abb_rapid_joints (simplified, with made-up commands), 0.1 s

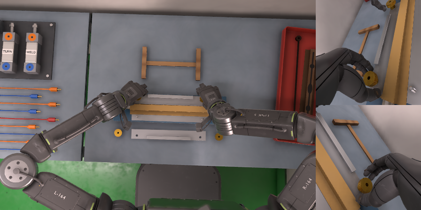R joints 123 28 -128 126 59 -49 91, 453 -41 71, -1 -1 -100, 93 36 -1, 36, tips 12 15 105, 20 64 106, 5 64 105, -8 34 55, -18 33 50. L joints 120 65 -128 125 85 -40 16, 452 190 68, -2 1 -100, -71 70 2, 35, tips 13 -15 104, 20 -63 105, 6 -63 106, -8 -34 55, -18 -33 50. Torso joints 600. Base. Camera 300 108 1240, 11 1 -99, 3 -100 0
T_ROB_R: MoveAbsJ [123.2,27.6,-127.7,126.3,59.5,-49.3,91.2], v10, fine, tool0;
T_ROB_R: g_MoveTo 36.0;
T_ROB_R: Set_thumb [12.1,15.1,104.7];
T_ROB_R: Set_index [19.5,63.6,105.8];
T_ROB_R: Set_middle [5.2,63.6,105.4];
T_ROB_R: Set_ring [-8.5,33.7,55.2];
T_ROB_R: Set_little [-17.7,33.3,49.7];
T_ROB_L: MoveAbsJ [120.3,65.3,-127.8,125.1,85.2,-39.9,15.8], v10, fine, tool0;
T_ROB_L: g_MoveTo 35.2;
T_ROB_L: Set_thumb [12.8,-15.3,104.4];
T_ROB_L: Set_index [20.1,-62.8,105.2];
T_ROB_L: Set_middle [5.6,-63.4,105.6];
T_ROB_L: Set_ring [-8.2,-33.5,55.2];
T_ROB_L: Set_little [-18.1,-32.8,49.6];
Set_torso [600.2];
Set_base [0.0,0.0,0.0];

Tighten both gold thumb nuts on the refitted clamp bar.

T_ROB_R: MoveAbsJ [122.4,34.0,-129.7,122.1,72.6,-30.0,49.3], v300, fine, tool0;
T_ROB_R: g_MoveTo 36.1;
T_ROB_R: Set_thumb [12.1,14.5,104.7];
T_ROB_R: Set_middle [5.1,64.3,105.4];
T_ROB_R: Set_ring [-8.6,33.0,54.5];
T_ROB_R: Set_little [-17.3,33.2,49.8];
T_ROB_L: MoveAbsJ [114.2,63.9,-119.8,132.6,59.0,-55.9,63.3], v400, fine, tool0;
T_ROB_L: g_MoveTo 35.6;
T_ROB_L: Set_thumb [12.9,-15.4,104.4];
T_ROB_L: Set_index [20.1,-63.4,105.2];
T_ROB_L: Set_middle [5.7,-63.3,105.6];
T_ROB_L: Set_little [-17.9,-32.8,49.6];
Set_base [0.0,-0.1,0.0];
